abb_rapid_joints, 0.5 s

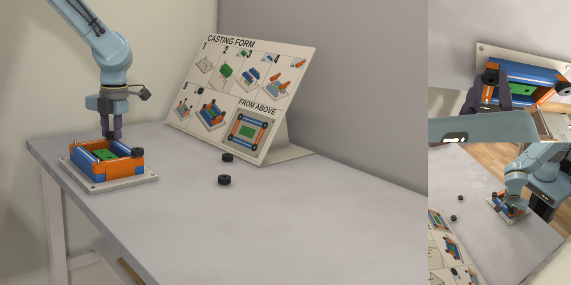R joints -46 40 -42 115 28 48 121, 502 121 68, 0 0 -100, 42 -91 0, 27. Torso joints 501. Camera 87 -837 390, 57 76 -31, 81 -59 4
MoveAbsJ [-45.7,39.7,-41.7,114.8,28.1,47.5,121.3], vmax, fine, tool0;
g_MoveTo 26.8;
Set_torso [500.5];

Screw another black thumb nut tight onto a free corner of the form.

MoveAbsJ [-46.2,40.0,-42.5,114.7,28.7,48.0,123.6], vmax, fine, tool0;
g_MoveTo 37.2;
